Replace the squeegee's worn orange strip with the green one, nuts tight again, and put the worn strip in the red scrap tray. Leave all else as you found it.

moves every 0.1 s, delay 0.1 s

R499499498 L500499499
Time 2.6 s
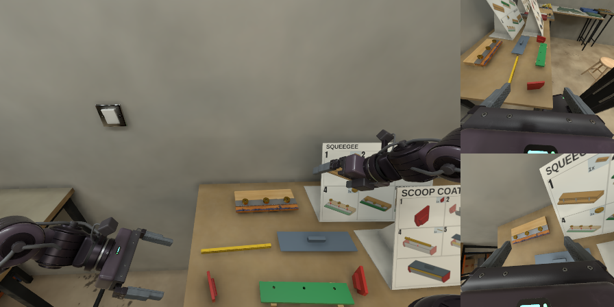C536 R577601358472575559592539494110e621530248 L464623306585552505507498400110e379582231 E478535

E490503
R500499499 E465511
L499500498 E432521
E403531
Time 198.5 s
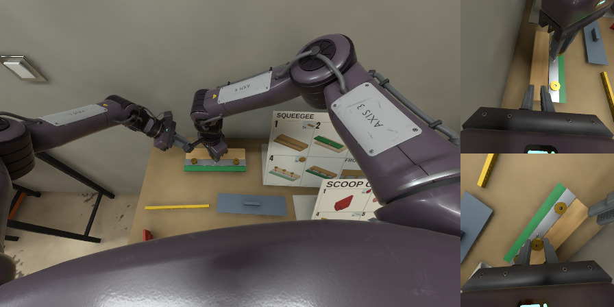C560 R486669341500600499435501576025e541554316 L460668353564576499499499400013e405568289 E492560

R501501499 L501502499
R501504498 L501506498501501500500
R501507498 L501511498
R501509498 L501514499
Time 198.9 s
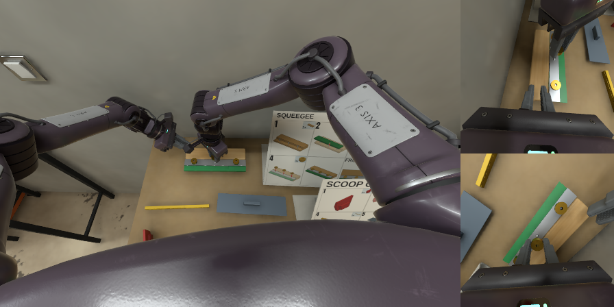C560 R486671341500600499435501576025e540556316 L460671353564576499498500400013e407570289 E492560

R500510498501500501500 L501516498
R500509498 L501515499500500501500
R501507499 L501512498
R502506499 L501507498
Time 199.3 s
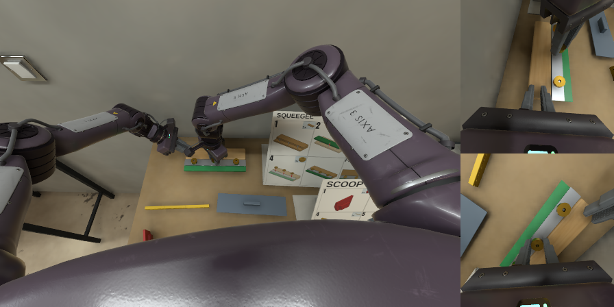C560 R486676341500600500435500576025e539559315 L460677353564577499498500400013e411574290 E492560

R502504499 L501505498500500500500
R501503499 L501506498
hold
hold
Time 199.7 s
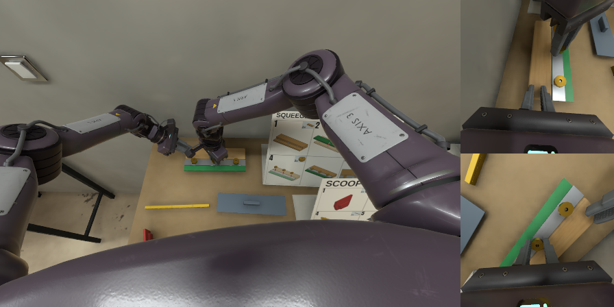C560 R486677341500600501435499576025e539560316 L460677354565576499498500400013e412575291 E492560

hold
R500501499
R500502499499503500500
R500501499499520500500
R500501499500539500500
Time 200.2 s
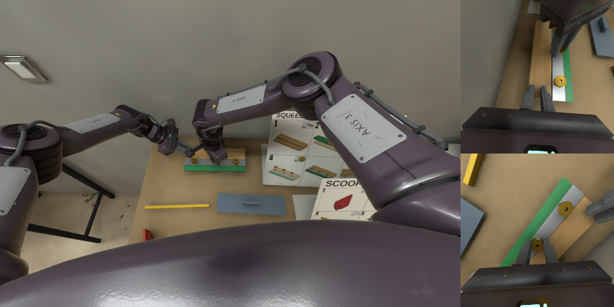C560 R486678341500600500445500584025e539561316 L460677354565576499498500400013e412575291 E492560

R500501499500550500500
R500501499500554500500
R500501499500554501500
R500501499500555501500
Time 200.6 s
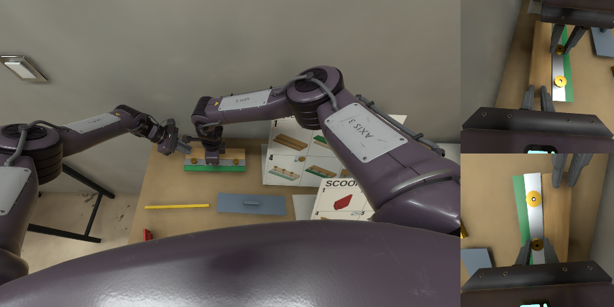C560 R486678341500600500520500598025e542568315 L460677354565576499498500400013e412575291 E492560

R500501499500555500500
R500501499500555500500
R500501499500555501500
R500501499500555501500
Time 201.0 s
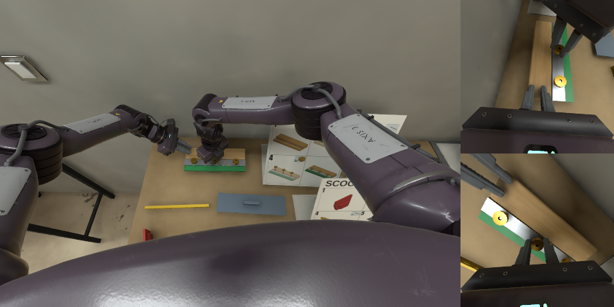C560 R486678341500600500586500550025e545575314 L460677354565576499498500400013e412575291 E492560

R500501499500556501500
R500501499500556501500
R500501499500555500500
R500501499500555500500
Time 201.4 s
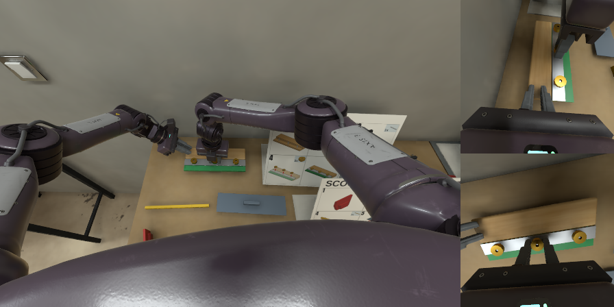C560 R486678341501600500595500469025e547581311 L460677354565576499498500400013e412575291 E492560

R500501499500555501500
R500501499500555501500
R500501499500555501500
R500501499500555501500
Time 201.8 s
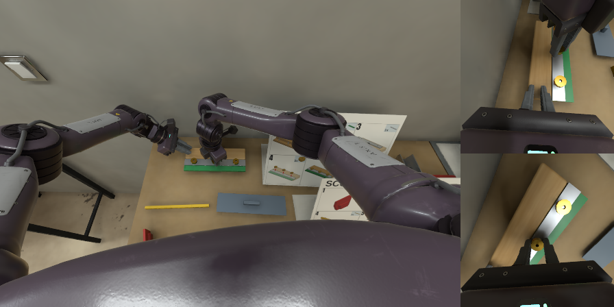C560 R486678341500600500541500409025e548586308 L460677354565576499498500400013e412575291 E492560

R500501499500555501500
R500501499500555500500
R500501499500555500500
R500501499500553501500e499507494
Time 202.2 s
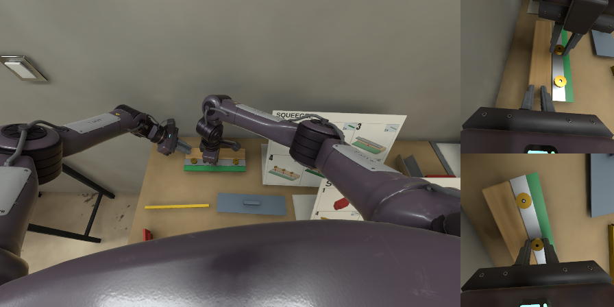C560 R486678341500600500460500408025e548591305 L460677354565576499498500400013e412575291 E492560

R500501499500541501500
R500501499500527500510
R500501499500513500500
hold
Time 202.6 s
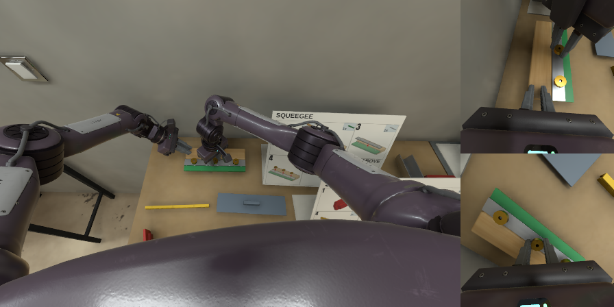C560 R486678342500600500425500434025e547593304 L460678354565576499498500400013e413575291 E492560

R500501499500501500500
hold
hold
R502499500500497500500
